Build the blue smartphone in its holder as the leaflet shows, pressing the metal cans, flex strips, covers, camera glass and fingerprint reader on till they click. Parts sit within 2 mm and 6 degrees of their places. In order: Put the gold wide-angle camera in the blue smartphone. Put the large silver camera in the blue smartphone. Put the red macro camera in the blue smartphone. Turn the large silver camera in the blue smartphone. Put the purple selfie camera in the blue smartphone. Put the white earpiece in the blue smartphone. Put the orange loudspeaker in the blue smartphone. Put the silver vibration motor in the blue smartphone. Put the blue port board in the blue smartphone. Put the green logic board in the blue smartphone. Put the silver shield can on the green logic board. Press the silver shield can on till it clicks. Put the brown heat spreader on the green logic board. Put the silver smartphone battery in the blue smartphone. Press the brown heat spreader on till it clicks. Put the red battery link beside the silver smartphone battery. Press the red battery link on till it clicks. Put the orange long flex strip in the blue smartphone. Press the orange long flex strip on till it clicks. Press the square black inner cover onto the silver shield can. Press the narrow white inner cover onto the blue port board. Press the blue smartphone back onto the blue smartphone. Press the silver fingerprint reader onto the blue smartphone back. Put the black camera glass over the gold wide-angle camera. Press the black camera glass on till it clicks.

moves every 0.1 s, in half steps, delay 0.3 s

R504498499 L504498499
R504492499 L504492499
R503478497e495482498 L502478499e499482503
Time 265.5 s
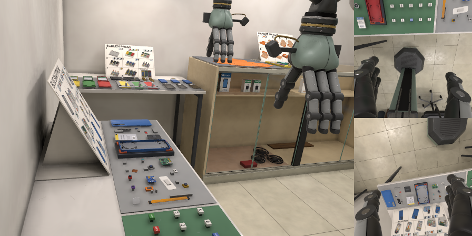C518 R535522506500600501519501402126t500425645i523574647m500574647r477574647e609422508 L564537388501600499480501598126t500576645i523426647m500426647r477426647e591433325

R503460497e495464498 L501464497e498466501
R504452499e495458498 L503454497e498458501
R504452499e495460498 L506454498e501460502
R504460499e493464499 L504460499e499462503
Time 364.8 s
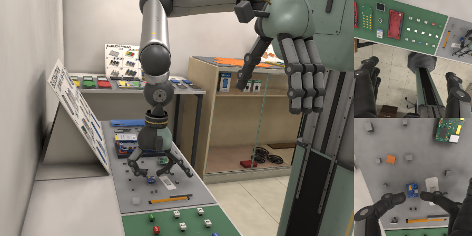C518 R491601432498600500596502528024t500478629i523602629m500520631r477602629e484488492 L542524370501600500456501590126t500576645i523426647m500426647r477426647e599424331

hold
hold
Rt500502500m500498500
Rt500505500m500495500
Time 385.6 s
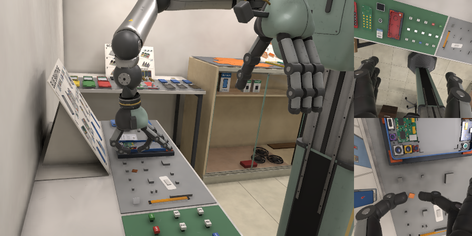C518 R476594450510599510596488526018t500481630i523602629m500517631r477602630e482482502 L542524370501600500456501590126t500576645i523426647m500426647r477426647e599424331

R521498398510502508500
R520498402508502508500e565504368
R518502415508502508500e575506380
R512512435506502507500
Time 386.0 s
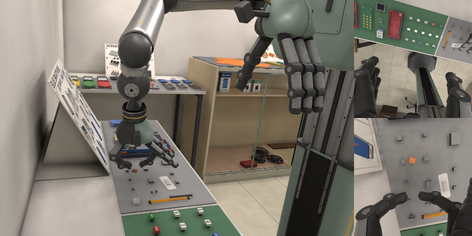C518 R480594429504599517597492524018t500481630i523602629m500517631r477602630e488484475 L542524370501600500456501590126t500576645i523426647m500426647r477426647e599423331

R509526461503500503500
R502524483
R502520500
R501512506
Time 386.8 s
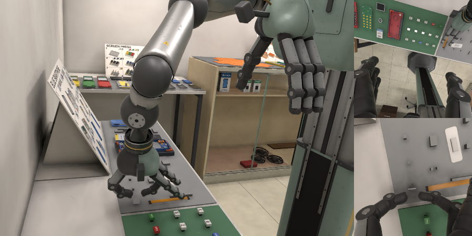C518 R484600405499597524598496522018t500481630i523602629m500517631r477602630e507491446 L542524370501600500456501590126t500576645i523426647m500426647r477426647e599423331

hold
R500498506
R500498508
hold
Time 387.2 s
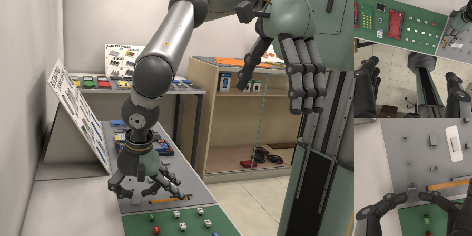C518 R484600405499597524598496522018t500481630i523602629m500517631r477602630e507491446 L542524370501600500456501590126t500576645i523426647m500426647r477426647e599424331

hold
hold
R501504504
R501512506
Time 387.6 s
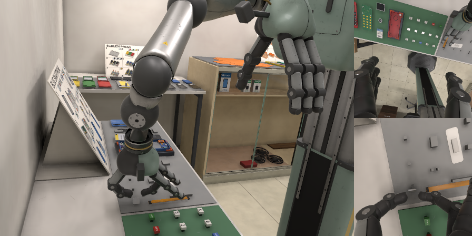C518 R484600406499597524597496522018t500481630i523602629m500517631r477602630e507491447 L542524370501600500456501590126t500576645i523426647m500426647r477426647e599424331

R502514508
R502510508
R501504506
hold
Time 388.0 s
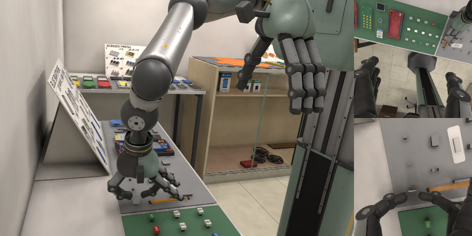C518 R484602406499597524598496522018t500481630i523602629m500517631r477602630e507492447 L542524370501600500456501590126t500576645i523426647m500426647r477426647e599424331

hold
Rt500504500m500498500
Rt500507500m500495500
Rm500495500
Rm500495500
R501498504t500504500m500495500
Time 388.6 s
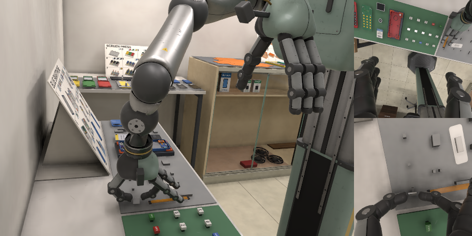C518 R484603406499597524598496522017t500481630i523602629m500517631r477602630e508493447 L542524370501600500456501590126t500576645i523426647m500426647r477426647e599424331

Rt500500498i500499501m500496498
Rt500502497i500494505m500494496r500497503
Rr500494505
Rt500504497i500494505m500493496r500492506
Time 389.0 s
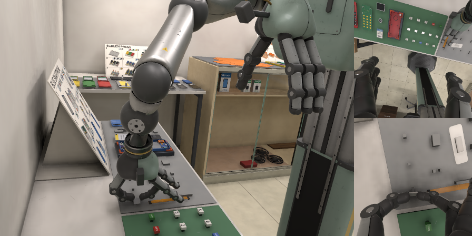C518 R484603406499597524598496522009t500486630i523602629m500514632r477602630e508493447 L542524370501600500456501590126t500576645i523426647m500426647r477426647e599424331

Ri500494505r500493505
Ri500494505r500494505
Ri500493505r500493504
Ri500497502r500493504
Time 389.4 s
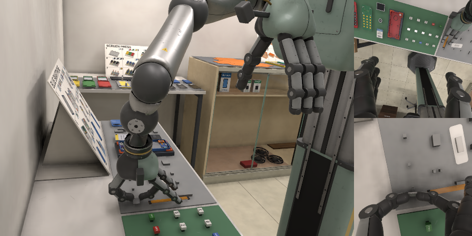C518 R484603406499597524598496522010t500485629i523597634m500513631r477597634e508493447 L542524370501600500456501590126t500576645i523426647m500426647r477426647e599424331

hold
Ri500499500r500494503
hold
Ri500497502r500495503
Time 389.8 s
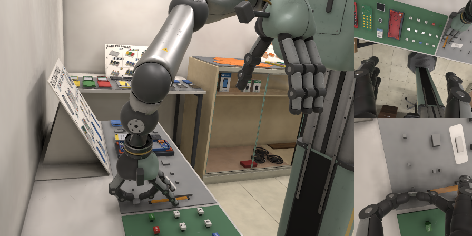C518 R484603406499597524598496522010t500485629i523590639m500513631r477588640e508493447 L542524370501600500456501590126t500576645i523426647m500426647r477426647e599424331

Ri500495503
R501496504
R500486502
R502478501
R504476501
R504480501
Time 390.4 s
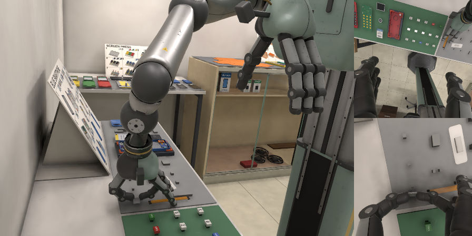C518 R484602406499597524597496522010t500485629i523586642m500513631r477585641e508493447 L542524370501600500456501590126t500576645i523426647m500426647r477426647e599424331

R501488504
hold
R501498504
hold
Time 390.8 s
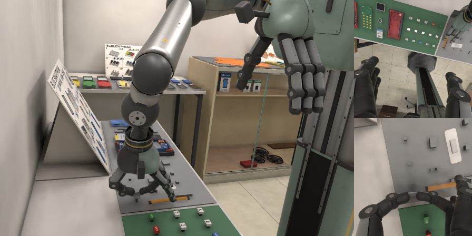C518 R484598405499597524597496522010t500485629i523585642m500513631r477583643e506490447 L542524370501600500456501590126t500576645i523426647m500426647r477426647e599424331

R503498505
R506496517496500499500
R508492533491500498500
R511494559482498494500e423492602
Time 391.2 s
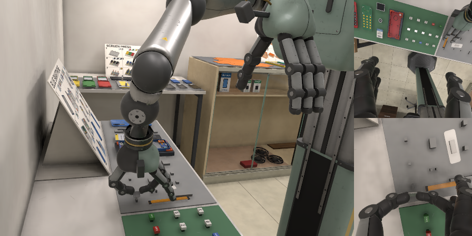C518 R484598405499597524598496522010t500485629i523585642m500513631r477583643e506490447 L542524370501600500456501590126t500576645i523426647m500426647r477426647e599424331

R516496579475496492500e415504645
R520496596468494489500e425508674
R524496603466494488500
R525498599468496488500
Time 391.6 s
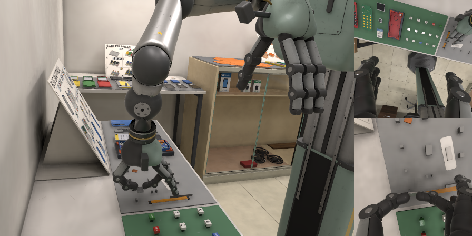C518 R486597412500598518597496523010t500485629i523585642m500513631r477583643e496487460 L542524370501600500456500590126t500576645i523426647m500426647r477426647e599424331

R525500591470496489500
R521506575475496490500
R514514556482496492500
R508522533490498494500
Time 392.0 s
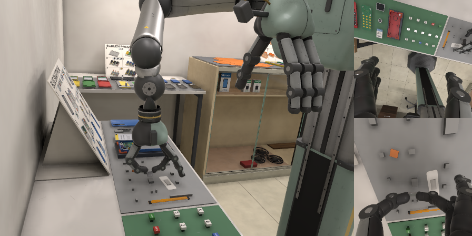C518 R490597432507600495596495528010t500485629i523584642m500513631r477583643e483488499 L542524371501600500456501590126t500576645i523426647m500426647r477426647e599424331

R503524514
R502518501
R502510500
R502506500
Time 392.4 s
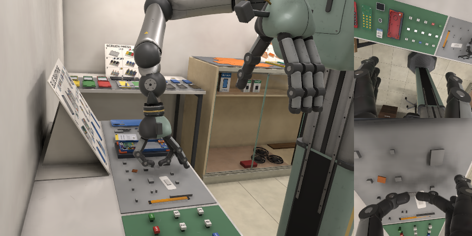C518 R494600444513597481595494531010t500485629i523584642m500513631r477583643e485490520 L542524371501600500456501590126t500576645i523426647m500426647r477426647e599424331

R502504501t500503498i500499500m500494497
Rt500501499i500499500m500498499
Rt500499500i500499500m500501500
Ri500499501
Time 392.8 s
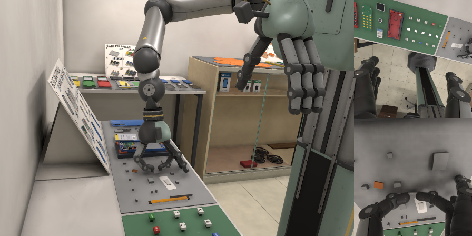C518 R494603444513597481595493531010t500485629i523585642m500513631r477583643e485492520 L542524370501600500456501590126t500576645i523426647m500426647r477426647e599424331

Rt500499500m500502500
Rt500498500m500502500
Rt500496500i500499501m500503500
Rt500497500m500503500
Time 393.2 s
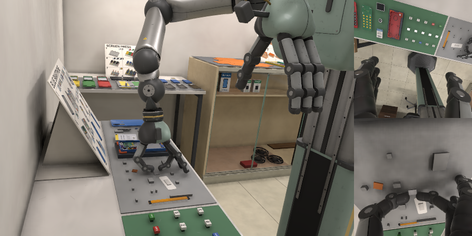C518 R494604444514597481595493531011t500485629i523585642m500513631r477583643e485492519 L542524371501600500456501590126t500576645i523426647m500426647r477426647e599424331

hold
hold
hold
R502498501503500503500
R502496501510500506500
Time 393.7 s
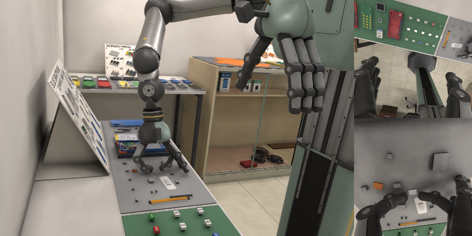C518 R494603444514597482595493531017t500482629i523585642m500517631r477583643e485492519 L542524371501600500456501590126t500576645i523426647m500426647r477426647e599424331

R504494499515500509500
R501490498519500512500i500500499
R503490497519500510500i500506496r500507496
R503492497517500508500i500511493r500512492
R502494500512500505500i500513491r500513491
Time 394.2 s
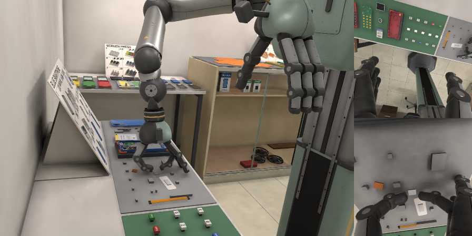C518 R494603445510599488595494530018t500481629i523584643m500517631r477583643e484491515 L542524371501600500456501590126t500576645i523426647m500426647r477426647e599424331

R502496500507500504500i500512491r500512492
R502498501505500503500i500509493
Ri500506495r500506496
Rr500503497
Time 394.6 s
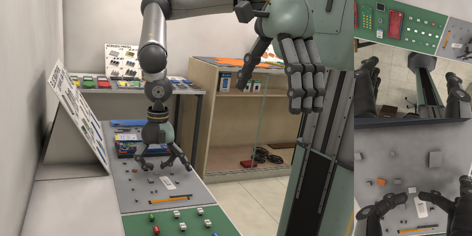C518 R494601444505600500595496530018t500481629i523593637m500517631r477592637e483490506 L542524370501600500456501590126t500576645i523426647m500426647r477426647e599423331

hold
Ri500503497r500502498
Ri500504496r500502498
R502498500i500504496
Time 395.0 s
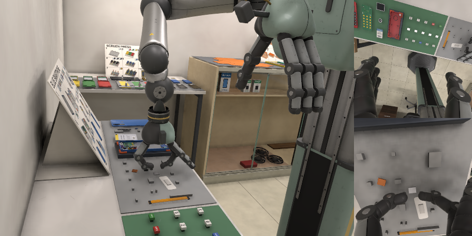C518 R494601444504600502595496530018t500481629i523601631m500517631r477601631e483490504 L542524371501600500456501590126t500576645i523426647m500426647r477426647e599423331

R501500498r500504496
Ri500504496r500504496
Ri500504496
R502498501
hold
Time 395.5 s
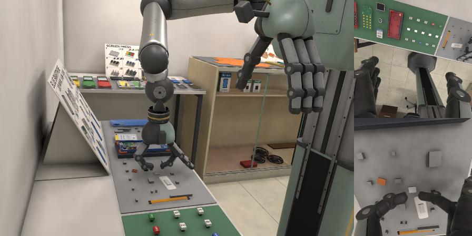C518 R494601444504600502595496530018t500481629i523599632m500517631r477599633e483490504 L542524371501600500456501590126t500576645i523426647m500426647r477426647e599423331

R502494501t500502500m500499500
R502484501500496500500
R503482503500494500500e496482501
hold
hold
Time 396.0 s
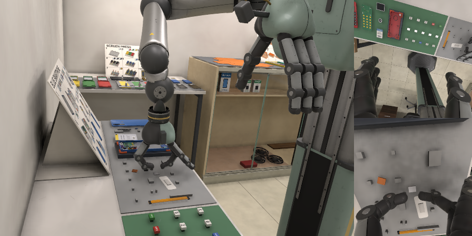C518 R494601444504600502595496530017t500482629i523599632m500517631r477599632e483490503 L542524371501600500456501590126t500576645i523426647m500426647r477426647e599424331

R502498500
hold
R502504500
R500514502
